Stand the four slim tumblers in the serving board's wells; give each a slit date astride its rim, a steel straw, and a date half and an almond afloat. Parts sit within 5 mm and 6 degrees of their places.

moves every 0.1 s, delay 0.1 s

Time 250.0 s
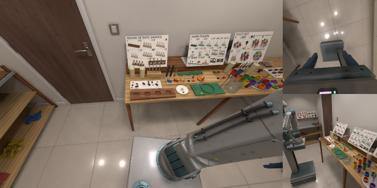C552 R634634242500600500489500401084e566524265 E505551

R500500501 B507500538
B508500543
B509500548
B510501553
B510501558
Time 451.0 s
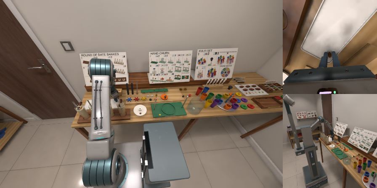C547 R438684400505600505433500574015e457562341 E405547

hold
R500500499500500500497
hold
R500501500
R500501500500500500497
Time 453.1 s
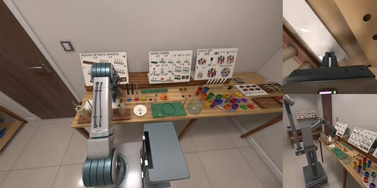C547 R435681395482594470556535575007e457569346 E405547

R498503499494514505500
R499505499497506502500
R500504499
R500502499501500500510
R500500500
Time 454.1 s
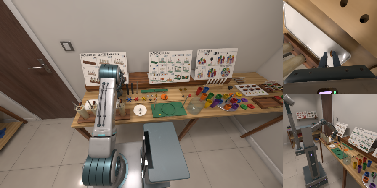C547 R434682394466588468568547557016e462572348 E405547

hold
hold
R500495500
R501491501500500499504
R501490501505500494500
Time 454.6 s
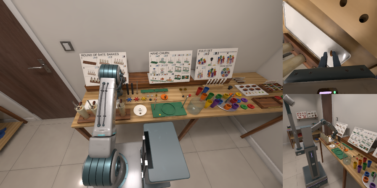C547 R434682394466588468568547556017e462572348 E405547

R500494500510499487500
R499495498514499479500
R499494499516499476500
R499494500515499480500
R500495500510500486500
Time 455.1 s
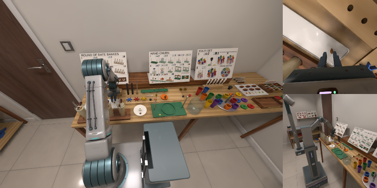C547 R434678394492599485576516563020e449560339 E405547

R502497501505500493500
hold
hold
hold
R500508500500503499500
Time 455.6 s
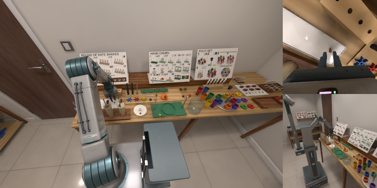C547 R434677394504600495577500564020e441557335 E405547

R501514501500505499500
R500516501
R500513500
R499510499
R499507500
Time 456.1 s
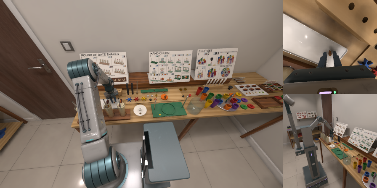C547 R435683395505600494580500561020e440561337 E405547

hold
R500500500500500500497
hold
R500500500500500500496
R500500500500500500497
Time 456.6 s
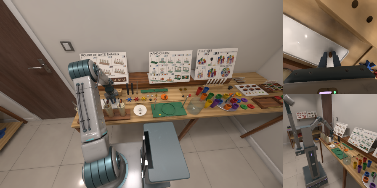C547 R434684395505600494580500561017e439562338 E405547

hold
R500500500500500500497
R501500500
R501500500500500500497
hold
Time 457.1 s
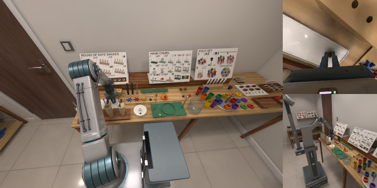C547 R434684395505600494580500561012e439562338 E405547

hold
hold
hold
R500489499
R501477498500501500500
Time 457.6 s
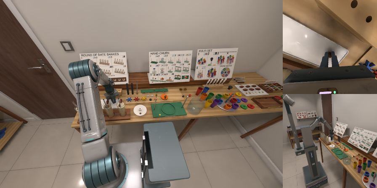C547 R435684395505600494580500561010e439562338 E405547

R505462494500506500500
R509453489500511500500
R513447485500513500500e513465469
R515446482500514500500
R519448479500515500500
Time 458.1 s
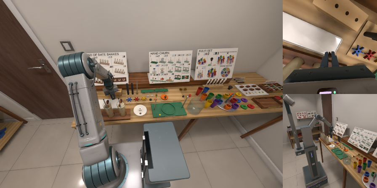C547 R438664390504600494587500550009e443549327 E405547

R521452475500515500500
R527460468499515500500
R531470463499515500500
R533485462499514500500
R531498464499513500500
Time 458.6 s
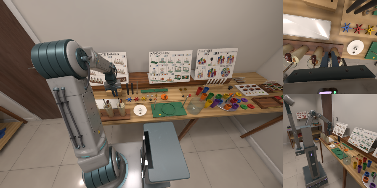C547 R451641376502600494597500524009e451533307 E405547

R524506473500510500500
R515508483500506499500
R507506492499503499500
R501502498
hold
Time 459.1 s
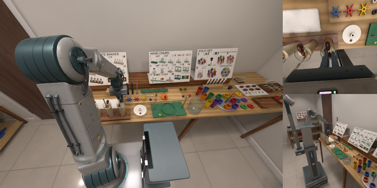C547 R462642363501600493600500508009e455529299 E405547

hold
R500503498
R501506497
R501507497
R500506498
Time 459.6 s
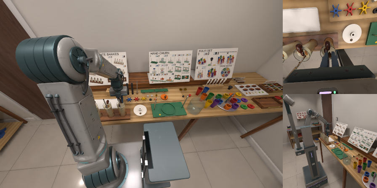C547 R462643363501600493600500508009e455529299 E405547

R500504499
R500503499
hold
R500500500501500500504
hold
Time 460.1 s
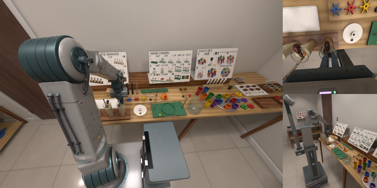C547 R462646362501600493600500508009e455529300 E405547

R500500500
hold
R500500500
R500495500
R500491502
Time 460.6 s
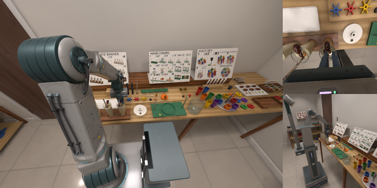C547 R462646362501600493600500508013e455529300 E405547

R499490505
R499491507
hold
hold
R501500500
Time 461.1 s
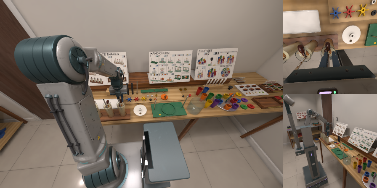C547 R462641364501600493600500508013e455529299 E405547

hold
hold
hold
R495492507
R489483513500500500540
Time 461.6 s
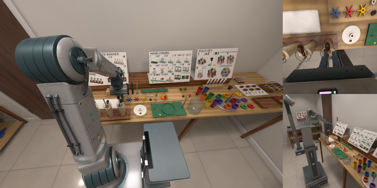C547 R462641364501600493600500508013e455529299 E405547

R478467510502500500540
R469454502503500501535
R465447497504500501500
R467451498503500500500
R474463499502500500500
